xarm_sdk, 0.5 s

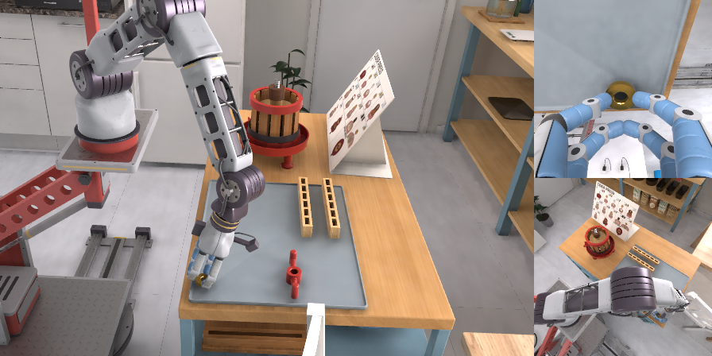R 531 -436 35, -34 -1 -94, 1 -100 1, 23, tips 18 -20 144, 18 19 145, -18 6 141, -18 -5 140. Base. Camera 646 -1349 859, 2 85 -53, 100 1 5
arm.set_servo_cartesian([530.9, -436.3, 35.1, 179.6, 20.0, 0.3])
arm.set_gripper_position(157)
arm.move_thumb(18.0, -20.3, 144.4)
arm.move_index(18.4, 19.0, 144.7)
arm.move_middle(-18.4, 5.6, 140.5)
arm.move_ring(-18.4, -4.6, 140.2)
base.move(0.0, 0.0, 0.0)

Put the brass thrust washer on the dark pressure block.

arm.set_servo_cartesian([538.4, -434.9, 39.5, 179.5, 20.0, 0.3])
arm.set_gripper_position(54)
arm.move_thumb(18.0, 0.1, 136.1)
arm.move_index(18.4, -10.5, 129.9)
arm.move_middle(-18.4, -11.7, 130.5)
arm.move_ring(-18.4, 12.5, 130.2)
base.move(0.0, -0.1, 0.0)
